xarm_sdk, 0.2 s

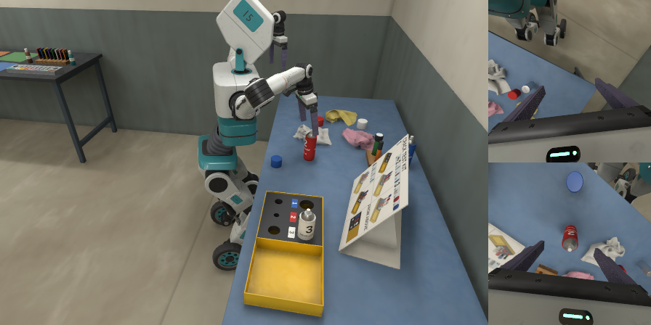R 340 -272 182, 21 3 -98, -12 99 0, 127. L 314 343 258, 0 0 -100, -31 95 0, 128. Base. Camera -90 -1537 888, 9 82 -57, 99 -12 -1
right.set_servo_cartesian([340.0, -271.7, 182.4, 179.9, 12.1, -173.2])
right.set_gripper_position(844)
left.set_servo_cartesian([314.2, 343.4, 257.6, -180.0, 0.1, -161.8])
left.set_gripper_position(850)
base.move(0.0, 0.0, 0.0)

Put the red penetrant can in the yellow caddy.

right.set_servo_cartesian([340.4, -271.5, 178.9, 179.9, 12.1, -173.2])
left.set_servo_cartesian([314.3, 343.1, 257.6, -179.9, 0.1, -161.8])
